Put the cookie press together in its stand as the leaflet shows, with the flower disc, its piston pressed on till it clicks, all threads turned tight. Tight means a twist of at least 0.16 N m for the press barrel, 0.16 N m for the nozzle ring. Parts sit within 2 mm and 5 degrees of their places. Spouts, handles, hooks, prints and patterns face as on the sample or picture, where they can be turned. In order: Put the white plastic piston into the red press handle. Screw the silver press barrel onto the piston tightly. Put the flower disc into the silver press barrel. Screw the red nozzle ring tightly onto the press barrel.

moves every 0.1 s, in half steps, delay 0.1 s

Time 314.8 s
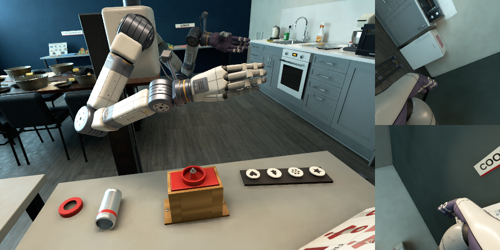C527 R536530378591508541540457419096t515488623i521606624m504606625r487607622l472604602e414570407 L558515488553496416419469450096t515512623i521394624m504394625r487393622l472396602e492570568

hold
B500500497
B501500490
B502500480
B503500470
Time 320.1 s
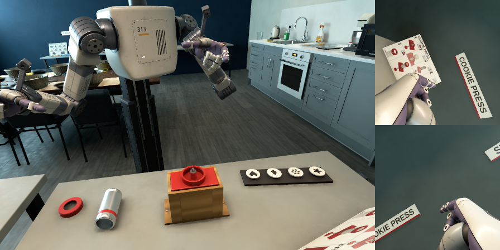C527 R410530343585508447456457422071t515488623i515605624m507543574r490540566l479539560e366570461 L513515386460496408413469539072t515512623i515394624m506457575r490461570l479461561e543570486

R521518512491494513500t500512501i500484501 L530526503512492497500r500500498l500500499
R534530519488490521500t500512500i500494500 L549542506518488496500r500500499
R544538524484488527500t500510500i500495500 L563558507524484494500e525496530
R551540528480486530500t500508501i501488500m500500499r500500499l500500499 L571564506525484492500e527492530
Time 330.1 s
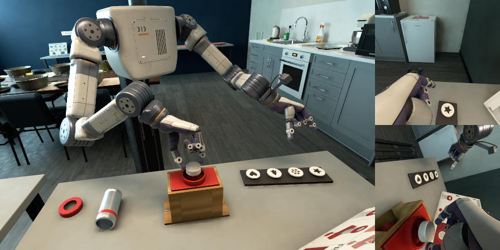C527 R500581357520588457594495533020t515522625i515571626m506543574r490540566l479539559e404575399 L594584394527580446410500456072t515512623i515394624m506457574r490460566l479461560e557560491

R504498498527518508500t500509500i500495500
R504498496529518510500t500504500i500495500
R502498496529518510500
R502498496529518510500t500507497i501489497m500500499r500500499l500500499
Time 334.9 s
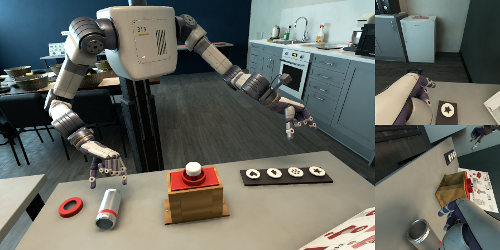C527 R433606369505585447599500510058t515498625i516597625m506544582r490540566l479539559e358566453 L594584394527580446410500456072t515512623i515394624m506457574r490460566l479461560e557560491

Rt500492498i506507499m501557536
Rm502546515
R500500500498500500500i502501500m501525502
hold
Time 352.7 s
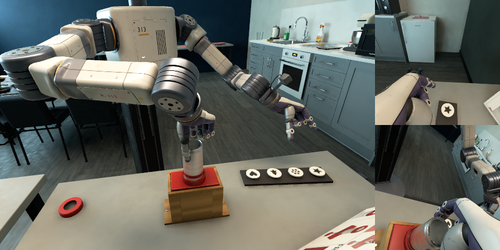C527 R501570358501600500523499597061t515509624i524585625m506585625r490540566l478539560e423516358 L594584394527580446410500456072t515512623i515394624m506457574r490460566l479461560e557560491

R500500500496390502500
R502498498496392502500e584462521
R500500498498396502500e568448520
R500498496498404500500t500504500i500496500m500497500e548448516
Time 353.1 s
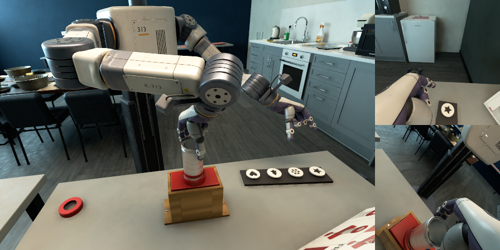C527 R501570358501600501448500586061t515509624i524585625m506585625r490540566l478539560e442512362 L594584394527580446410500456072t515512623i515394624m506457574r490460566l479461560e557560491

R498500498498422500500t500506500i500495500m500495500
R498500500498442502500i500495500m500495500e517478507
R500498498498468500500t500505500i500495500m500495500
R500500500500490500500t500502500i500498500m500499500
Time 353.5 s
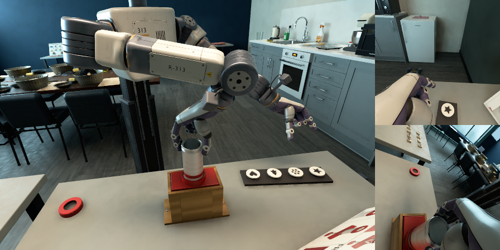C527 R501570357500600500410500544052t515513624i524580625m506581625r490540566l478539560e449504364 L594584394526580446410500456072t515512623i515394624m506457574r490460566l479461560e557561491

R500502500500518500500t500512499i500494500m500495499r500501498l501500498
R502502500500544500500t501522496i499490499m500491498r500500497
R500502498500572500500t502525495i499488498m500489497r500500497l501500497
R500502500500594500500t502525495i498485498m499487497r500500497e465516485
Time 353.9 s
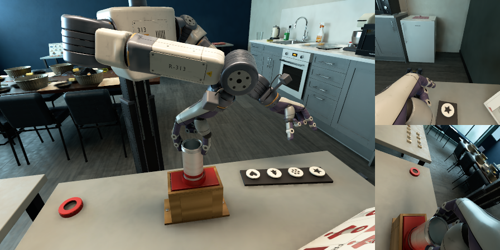C527 R501570357500600500415500552048t515516624i524579626m506579625r490540564l479540558e449505364 L594584394526580446410500456072t515512623i515394624m506457574r490460566l479461560e557560491

R498502500500604500500t502523496r500500497l500500498
R500502500500608500500t503521496i499487498m500489498r500500497l500500498e426508478
R500502500500608498500t502518497i499490499m500492499r500500497l500501498
R500502500500608498500t502515498i499492499m500494499r500500497l501501498e400500479
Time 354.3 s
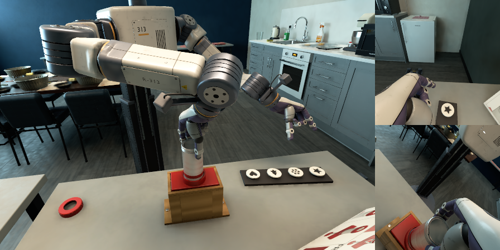C527 R501570357500600500470500595047t515516624i524578625m506578625r490540561l479540555e438507360 L594584394526580446410500456072t515512623i515394624m506457574r490460566l479461560e557560491

R500502500500608500500t501512498i499493499m500495499l500501498
R500502500502608500500t501510498i499494499m500496499r500501498l500501498e397494489
R500502500500610498500t502510499l500501498
R500502500500608498500t502512499e404478500
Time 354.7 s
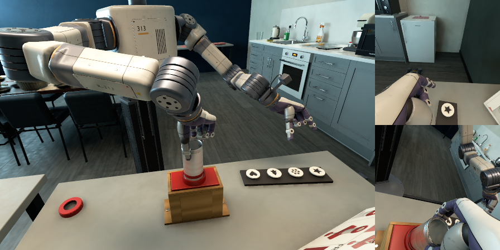C527 R501570357499600500554500584048t515515624i524578625m506577625r490541558l479541552e413506357 L594584394526580446410500456072t515512623i515394624m506457574r490460566l479461560e557560491

R500502500500598498500t502518498i499492499m500494499r499501499 Le502496500
R500502500500586500500t502520497i499491499m500493499l500500499
R500502500500578500500r499501499e468454507
R500502500500570500500t502517497r500502499 Le500500500
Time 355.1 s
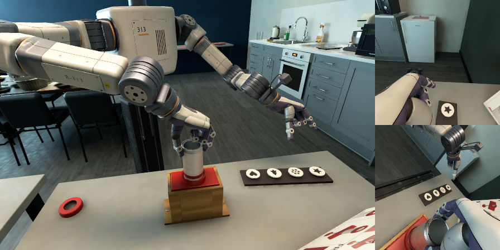C527 R501570357499600499593501537047t515515624i524578625m506578625r490542557l479542551e402501357 L594583394527580446410500456072t515512623i515394624m506457574r490460566l479461560e557560491

R500502502500566500500t502516498i499492499m500494499e492464505
R502504502500562500500t502515498e490500501
R500504502500566500500t503514498i499493499m500495499e490534499
R502504502500574500500e496554496
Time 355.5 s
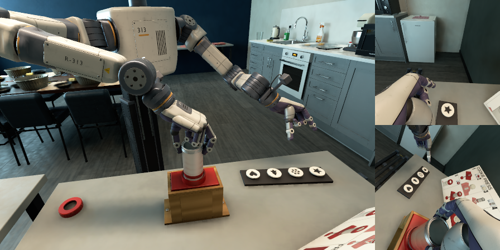C527 R501570357500600499600500491047t514515624i524578625m506578625r490543556l478542551e399495358 L594584394526580446410500456072t515512623i515394624m506457574r490460566l479461560e557560491

R502504500500580500500t504513498e508566497 Le500500502
R502504498500590500500t504514498
R502504498500600500500t504515498m500494499
R502502500500604500500t503517498i499492499
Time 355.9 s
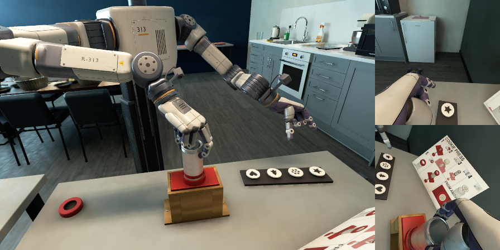C527 R501570357500600500579500439048t515515624i524578625m506578625r490543556l478542551e401505358 L593584394527580446410500456072t515512623i515394624m506457574r490460566l479461560e557560491

R502502500500598502500t502515498i499493499
R504504500500580502500t501506500i500497500m500498500
R502502500500558502500t500499500i500501500m500501500
R502502500500534502500t501497500i500503500m500503500
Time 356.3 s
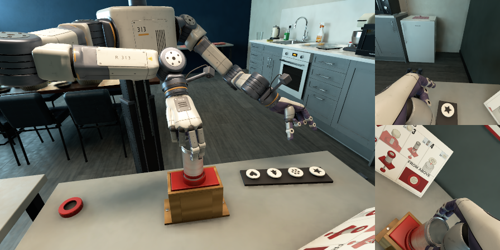C527 R501570357501600500519500402049t514514624i524578625m506578625r490543556l478542551e418510357 L594584394527580446410500456072t515512623i515394624m506457574r490460566l479461560e557560491

R502504500500512502500t502495500i500505500m500505500e516498501
R500502500500484502500t502495500i500505500m500506500r500498504l500499503
R498500498500458502500m500504500r500499503
R498500500500430502500t500499500r500498507l501498506
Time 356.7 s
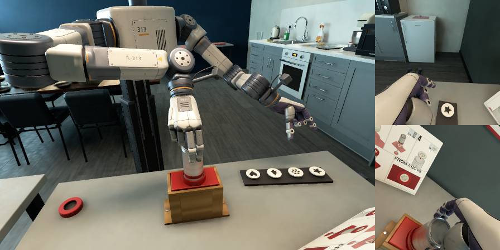C527 R502571357500600500514500401058t515510624i524583625m506583625r490543557l478541551e419510357 L594584394526580446410500456072t515512623i515394624m506457574r490460566l479461560e557560491

R498500500500406500500r500500504l500499504e416484501
R498500500500396500500r500500504l500500502
R498498498500396500500r500500502l500500502
R500498500500406500500r500500502e450474506 Le500500500
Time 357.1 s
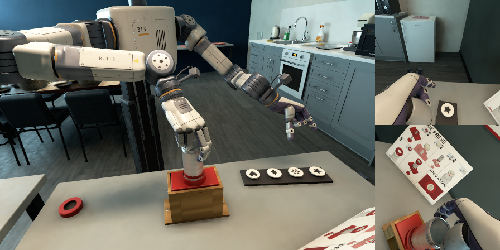C527 R501571358499600500568501427061t515509624i524584625m506585625r490541563l478540557e404507357 L594584394526580446410500456072t515512623i515394624m506457574r490460566l479461560e557560491

R500500500502418498500
R500498498502426498500r500499501l501500501
R500500498502430498500r500499501l501500501
R502498498500430500500
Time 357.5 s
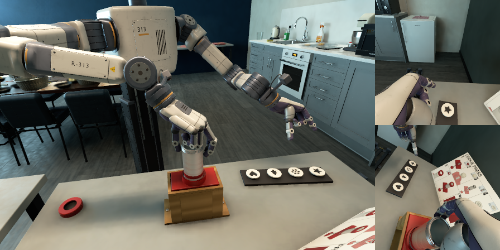C527 R501571358499600500598501481061t515509624i524584625m506585625r490541565l478539558e397503358 L594584394526580446410500456072t515512623i515394624m506457574r490460566l479461560e557560491

R502500498500430500500l500500501
R502500500500422500500e524542498
R500500500500412498500
R498500502500402500500
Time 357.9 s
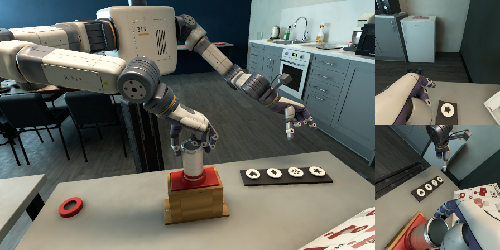C527 R501570357499600499595501532061t515509624i524584625m506585625r490540566l479539559e400507358 L594584394527580446410500456072t515512623i515394624m506457574r490460566l479461560e557559491

R500500500500396500500
R502500502500392500500
R502500500500390500500e605506505
R500500500500390500500e609488509
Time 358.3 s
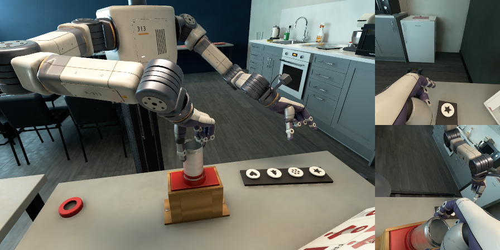C527 R501570357500600500549500587061t515509624i524584625m506585625r490540566l479539560e416514357 L594584394527580446410500456072t515512623i515394624m506457574r490460566l479461560e557559491

R500500500498392502500
R500498500498392502500e596482522
R500498500498392502500
R500500498498392500500e570476522
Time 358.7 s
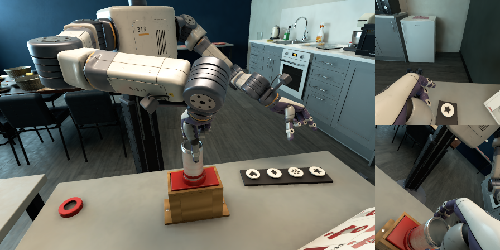C527 R501570358501600501473499596061t515509624i524584625m506585625r490540566l479539560e436512360 L594584394527580446410500456072t515512623i515394624m506457574r490460566l479461560e557559491

R500502498496398500500e556464517
R500498496496414500500t500505500i500495500m500495500e539458513
R500498498498436502500
R500498500498460502500t500505500i500495500m500495500
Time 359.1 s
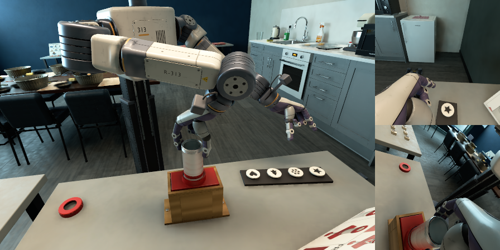C527 R501570357501600501417500555059t515510624i524583625m506584625r490540566l479539560e448506364 L594584394526580446410500456072t515512623i515394624m506457574r490460566l479461560e558560491

R500502500500482500500t500504500i500496500m500496500
R500500498500494500500i500498500m500498500
Rt500513498i499494499m500494498r500500498l500500498
Rt501523496i499489499m500490498r500500497l501500497
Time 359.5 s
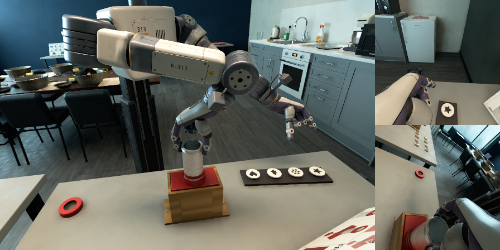C527 R501570357500600501408500539050t516514624i524579625m506579625r490540566l479539560e450504364 L594584394527580446410500456072t515512623i515394624m506457574r490460566l479461560e557560491

R500502500500512500500t501525495i499488498m500489497
R500502500500534500500t501526495i499485498m500486497r500500497l501501497
R500502500500560500500r500500497e486506495
R500502500500586500500t503526494l500500498 Le500500500
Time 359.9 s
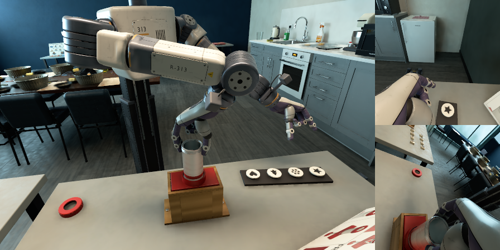C527 R501570357500600500412500548047t515516624i524578625m506578625r490540562l479540556e449505364 L594584394526580446410500456072t515512623i515394624m506457574r490460566l479461560e557560491

R500504500500602500500r500500497l500500498e448514482
R500504500500606500500
R500504498500608500500r500501497l500501498e416506477
R498504500500606498500
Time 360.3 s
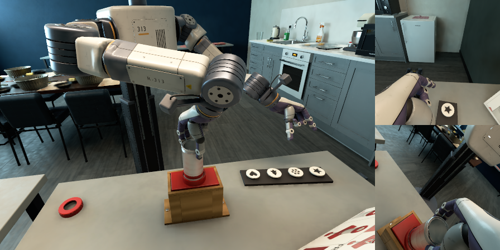C527 R501570357500600500462500593047t515516624i524578625m506578625r490540559l479540554e440508361 L594584394526580446410500456072t515512623i515394624m506457574r490460566l479461560e557559491

R500504500500606498500e398500481
R500504500500608498500r499501499l500501498
R500506500500608500500e395490493
R500506500500606500500
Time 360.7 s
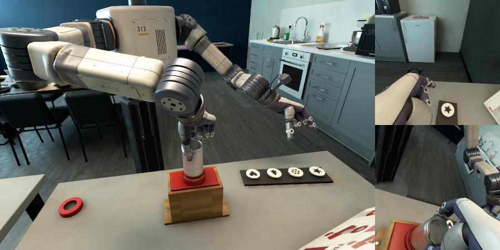C527 R501570357500600499538501593047t515516624i524577625m506577625r490541557l478541552e420508357 L593584394526580446410500456072t515512623i515394624m506457574r490460566l479461560e557560491

R500506500500602498500t503527494r500502499
R500506500500590498500e436464506 Le500498500
R500506500498582500500
R500508500498572500500e478448506
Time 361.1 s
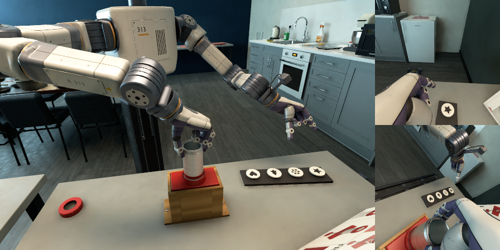C527 R501570357500600500590500544047t515516624i524577625m506577625r490543556l478542551e403503357 L593584394527580446410500456072t515512623i515394624m506457574r490460566l479461560e558560491

R500508502500564500500e488456505
R500508502500562500500e494480503
R500508502500562500500e492514501
R500508502498566500500e492544499
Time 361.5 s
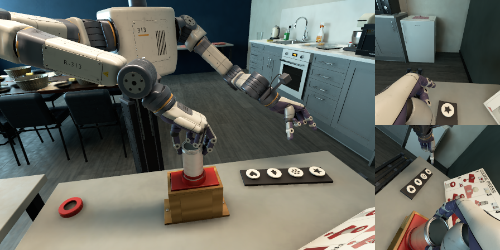C527 R501570357500600500600500496046t515515624i524577625m506577625r490543556l478542550e400495358 L594583394527580445410500456072t515512623i515394624m506457574r490460566l479461560e558560491

R500508502498572502500e500564498 Le498502500
R502508500498576500500e514562497 Le496498500
R502508500498580500500t506527494m500488497
R502508500498578500500
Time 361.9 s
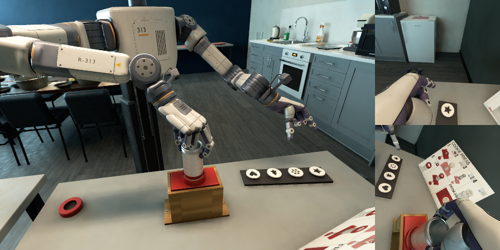C527 R501571357500600500585500448046t514515624i524577625m506577625r490543556l478542550e399505358 L593584394527580446410500456072t515512623i515394624m506457574r490460566l479461560e557560491

R502508500498568502500
R502508502500560502500
R502508502500552502500
R502508500498546502500e550506500
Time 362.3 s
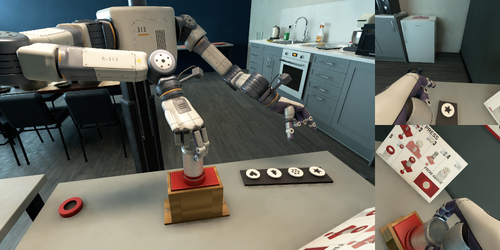C527 R501571357500600500549500413046t514515624i524577625m506577625r490543556l478542550e409509357 L593584394527580446410500456072t515512623i515394624m506457574r490460566l479461560e557560491

R502508500498542502500e544504500
R502508500500538502500e538504501
R500510500500534502500t510527494e532506501
R500508500500526502500e528500502
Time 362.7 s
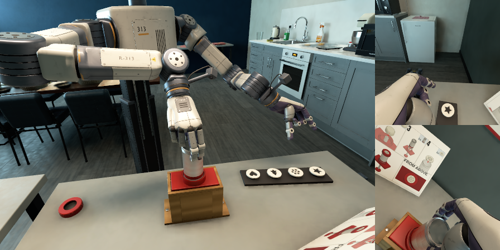C527 R501571357501600500520500402046t511516624i525576625m507578625r490543556l478542550e417510357 L594584394527580446410500456072t515512623i515394624m506457574r490460566l479461560e557560491

Rt512527494i497488498e516496501
hold
Rt513527494m499487497
hold
